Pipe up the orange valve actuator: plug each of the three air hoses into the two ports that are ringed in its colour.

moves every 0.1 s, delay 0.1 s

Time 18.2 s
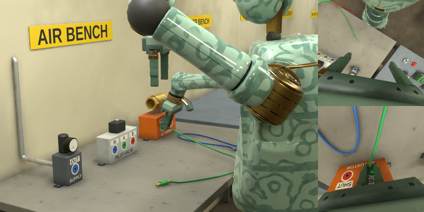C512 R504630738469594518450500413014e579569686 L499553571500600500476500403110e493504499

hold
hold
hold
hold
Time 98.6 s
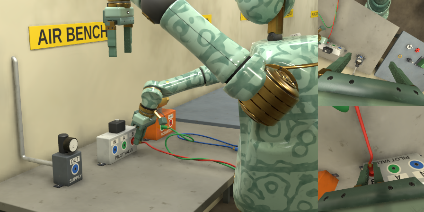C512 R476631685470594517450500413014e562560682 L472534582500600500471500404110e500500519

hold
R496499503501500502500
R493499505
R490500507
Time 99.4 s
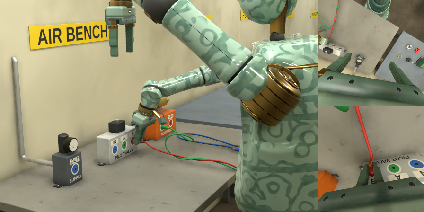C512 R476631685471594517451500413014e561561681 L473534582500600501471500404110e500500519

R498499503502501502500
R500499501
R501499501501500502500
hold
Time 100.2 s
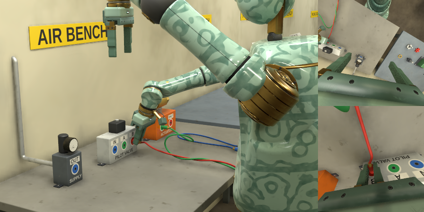C512 R476631685469594518451500413014e562560682 L472534582500600500471500404110e500499519

R498499502
R495499504
R491500506
R489500508501501502500
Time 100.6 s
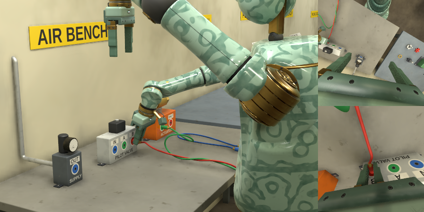C512 R476631685470594517451500413014e561561681 L473534582500600501471500404110e500499519

R489500509
R491500508502500503500
R495500505
R500500502502500502500
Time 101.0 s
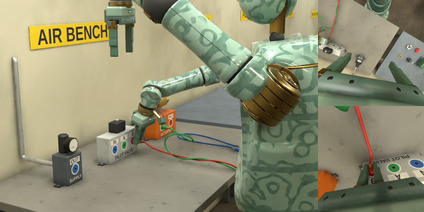C512 R476631685470594517450500413014e561561681 L472534582500600500471500404110e500500519

R501499501
R502499500
hold
hold
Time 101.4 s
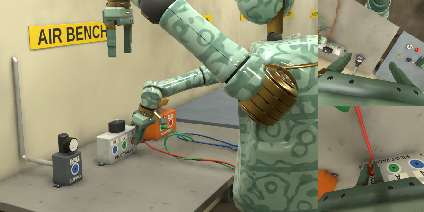C512 R476631685469594518451500413014e562560682 L472534582500600500471500404110e500500519

R501499500500500500515
hold
hold
hold
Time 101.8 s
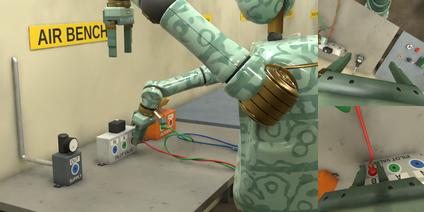C512 R476631686469594518450500413029e563560682 L472534582500600500471500404110e500499519

R501498499
R503491498
R506485497
R509484496
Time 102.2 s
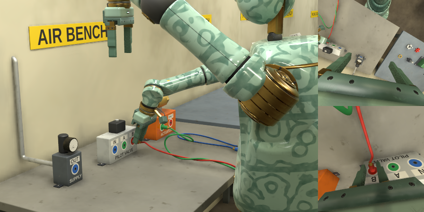C512 R477627685469593518451500413029e564559682 L472534582500600500471500404110e500499519

R511485496500502500500
R513485496500506500500
R516485496500511500500
R518486497500515500500
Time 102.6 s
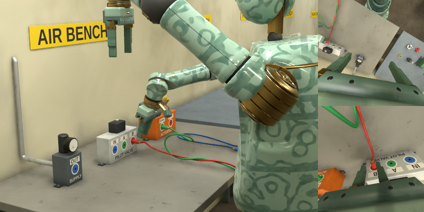C512 R483621683471593521443500418029e569556684 L472534582500600500471500404110e500500519

R519487497500517500500
R520488497500518500500
R521489498500519500500
R521490499500519500500
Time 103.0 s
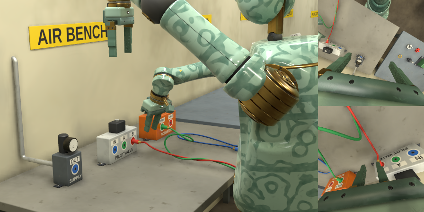C512 R491616682477593528423500436029e573553686 L472534582500600500471500404110e500500519

R521491499500519500500
R522491499500519500500
R523492499500519500500
R523492499500519500500
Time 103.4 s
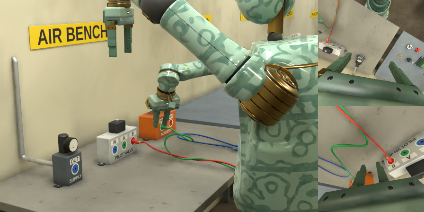C512 R501612681485593533408500460029e577552686 L472534582500600500471500404110e500500519

R523493500500519499500
R524493500500519499500
R524494500500518500500
R524494501500519500500
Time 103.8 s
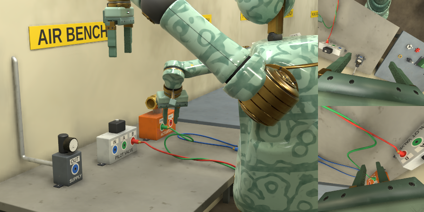C512 R511609681496593535401500488029e581551687 L472534582500600500471500404110e500500519

R524495501500519500500
R523496501500519500500
R524496501500519500500
R524496501500518500500
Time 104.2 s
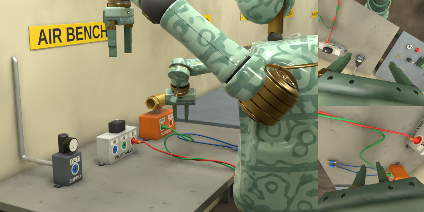C512 R521608682506594535401500517029e586550688 L472534582500600500471500404110e500500519

R524496501500518500500
R524497502500519500500
R523498503500519500500
R523499503500519500500
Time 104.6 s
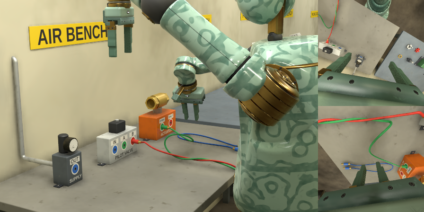C512 R532607683515594532410499544029e592550688 L472534582500600500471500404110e500500519

R524499503500518500500
R524499503499519499500
R524500503499519499500
R524501503500519500500
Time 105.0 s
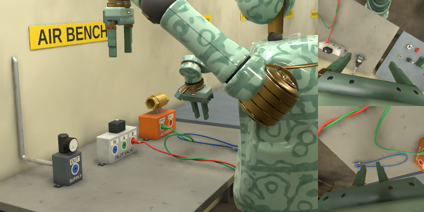C512 R543607684524594525428500570029e599549687 L472534582500600500471500404110e500500519

R523501504501518500500
R523501504500519500500
R523502504500519500500
R522503505500518500500
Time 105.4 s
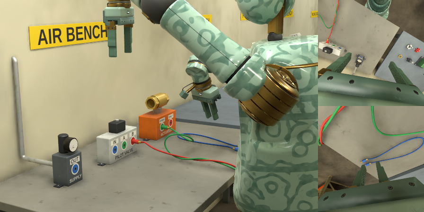C512 R552607686529594518448500585029e607549686 L472534582500600500471500404110e500500519

R522504506500518500500
R522504506500519500500
R521505505500519500500
R520506506500519500500e516503495 Le500500500
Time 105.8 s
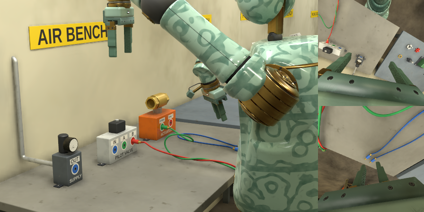C512 R561609688533594509474500596029e615548684 L472534582500600500471500404110e500500519

R520506507501518500500
R519507507500518500500
R520509507500519500500
R519509507500519500500
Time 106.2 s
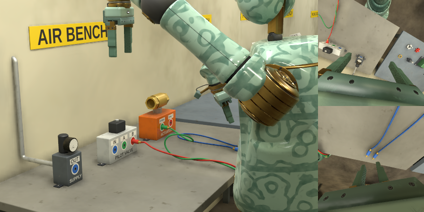C512 R569613691534594499502500600029e621549681 L472534582500600500471500404110e500500519

R518510507501519500500
R516511508501518500500
R515513508500518500500
R514514507500519500500
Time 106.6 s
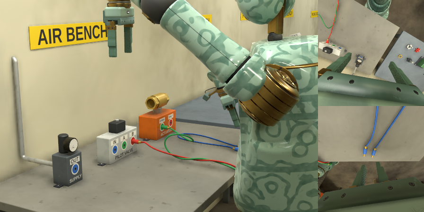C512 R576618694533594490529500596029e626550679 L472534582500600500471500404110e500500519

R513516506501519500500e508508497
R510517506501518500500
R507517505500517501500
R505515503500515500500
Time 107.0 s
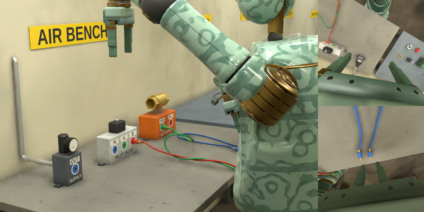C512 R581625697529594481555500584029e628553678 L472534582500600500471500404110e500499519

R503512501501511500500
R501507500501506500500
R500504499500504500500
hold
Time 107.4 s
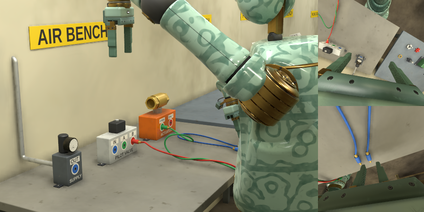C512 R581629697526594477565500576029e627553678 L472534582500600500471500404110e500500519

hold
R501500500
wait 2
R496511501501499501500
R493521501501498501500
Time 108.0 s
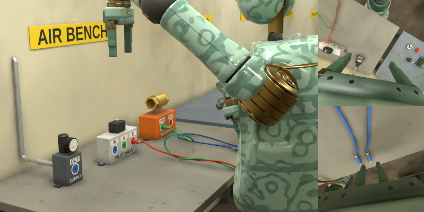C512 R581630697526594478565500576029e627554678 L472534582500600500471500404110e500499519

R495523500
R500520499
R502513499
R501507499
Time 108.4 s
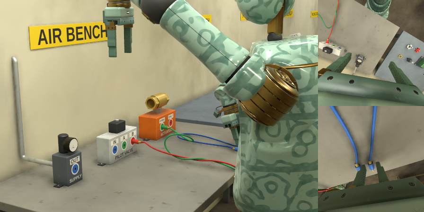C512 R580640697526594478563500577029e623554680 L472534582500600500471500404110e500500519

R500504500
R500501500
hold
R501499499500500500471
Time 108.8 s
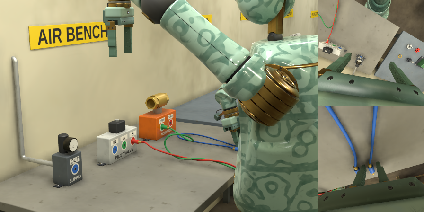C512 R580641698526594479564500577029e622554681 L472534582500600500471500404110e500500519

hold
R500500500
hold
hold
hold
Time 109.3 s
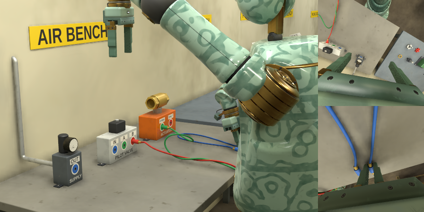C512 R580641697526594479564500577014e622554681 L472534582500600500471500404110e500500519

R500494500
R500487500500499500500
R500481497500495500500
R498476494500491500500
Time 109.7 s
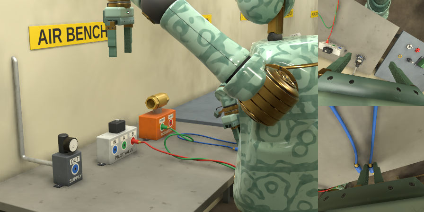C512 R580636697526594480561500579014e624553680 L472534582500600500471500404110e500500519

R495472489500486500500
R493471483500483499500
R490473478499482499500
R487476474499481500500
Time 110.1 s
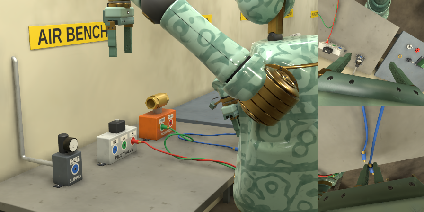C512 R577624691531594487541500591014e626551679 L472534582500600500471500404110e500500519

R484480472499481500500
R483483472499481500500
R481486472499482500500
R480488471500482500500
